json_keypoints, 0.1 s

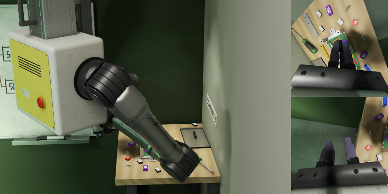R 236 130 140, 21 67 -71, 95 -30 -1, 27. L 383 104 138, -15 -44 -89, -21 89 -40, 7. Base. Camera -656 -1280 884, 58 74 -34, 78 -63 -2
{"right": {"points": [210.3, 49.3, 224.4, 213.2, 137.5, 139.7, 258.1, 123.1, 139.4]}, "left": {"points": [401.3, 156.7, 244.1, 380.4, 116.3, 132.3, 386.0, 92.3, 143.1]}, "base": [0.0, 0.0, 0.000]}

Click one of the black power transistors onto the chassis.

{"right": {"points": [201.6, 55.1, 219.6, 204.5, 143.2, 134.9, 249.4, 128.9, 134.6]}, "left": {"points": [420.3, 120.9, 228.8, 404.1, 94.3, 112.5, 412.6, 76.8, 117.0]}, "base": [0.1, -0.1, 0.000]}
